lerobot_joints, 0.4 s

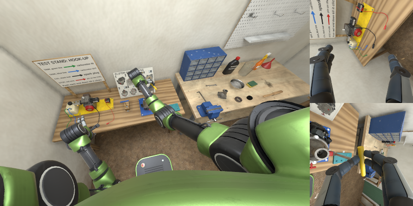R joints -23 37 66 -13 -103 85, 691 -112 1159, 33 -73 -60, 25 -55 80, 7, tips 0 -12 144, 12 13 146, -12 13 146. L joints 26 -15 134 0 -109 0, 426 386 1147, 69 33 -65, -58 -28 -76, 126, tips 0 75 145, 12 -74 147, -12 -74 147. Torso joints 842. Base. Head -12 58. Camera 102 -13 1834, 52 -11 -85, -21 -98 0
{"right_j1.pos": -22.7, "right_j2.pos": 37.3, "right_j3.pos": 66.2, "right_j4.pos": -13.1, "right_j5.pos": -102.7, "right_j6.pos": 85.4, "right_grip.pos": 6, "right_thumb_x.pos": 0.0, "right_thumb_y.pos": -11.6, "right_thumb_z.pos": 144.4, "right_index_x.pos": 11.5, "right_index_y.pos": 12.6, "right_index_z.pos": 146.1, "right_middle_x.pos": -11.5, "right_middle_y.pos": 12.5, "right_middle_z.pos": 146.4, "left_j1.pos": 25.6, "left_j2.pos": -15.3, "left_j3.pos": 134.5, "left_j4.pos": 0.1, "left_j5.pos": -109.3, "left_j6.pos": 0.0, "left_grip.pos": 100, "left_thumb_x.pos": 0.0, "left_thumb_y.pos": 75.2, "left_thumb_z.pos": 145.4, "left_index_x.pos": 11.5, "left_index_y.pos": -74.1, "left_index_z.pos": 146.5, "left_middle_x.pos": -11.5, "left_middle_y.pos": -74.1, "left_middle_z.pos": 146.5, "t1.pos": 842.3, "forward.pos": 0.0, "left.pos": 0.0, "turn_left.pos": 0.0, "pan.pos": -11.9, "tilt.pos": 58.1}

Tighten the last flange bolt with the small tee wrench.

{"right_j1.pos": -22.7, "right_j2.pos": 37.5, "right_j3.pos": 66.8, "right_j4.pos": -13.2, "right_j5.pos": -103.6, "right_j6.pos": 85.2, "right_grip.pos": 0, "right_thumb_x.pos": 0.0, "right_thumb_y.pos": 13.8, "right_thumb_z.pos": 130.0, "right_index_x.pos": 11.5, "right_index_y.pos": -9.1, "right_index_z.pos": 136.4, "right_middle_x.pos": -11.5, "right_middle_y.pos": -9.2, "right_middle_z.pos": 135.7, "left_j1.pos": 25.6, "left_j2.pos": -15.3, "left_j3.pos": 134.4, "left_j4.pos": 0.1, "left_j5.pos": -109.3, "left_j6.pos": 0.0, "left_grip.pos": 100, "left_thumb_x.pos": 0.0, "left_thumb_y.pos": 75.2, "left_thumb_z.pos": 145.4, "left_index_x.pos": 11.5, "left_index_y.pos": -74.1, "left_index_z.pos": 146.5, "left_middle_x.pos": -11.5, "left_middle_y.pos": -74.1, "left_middle_z.pos": 146.5, "t1.pos": 842.4, "forward.pos": 0.0, "left.pos": 0.2, "turn_left.pos": 0.0, "pan.pos": -11.9, "tilt.pos": 58.1}
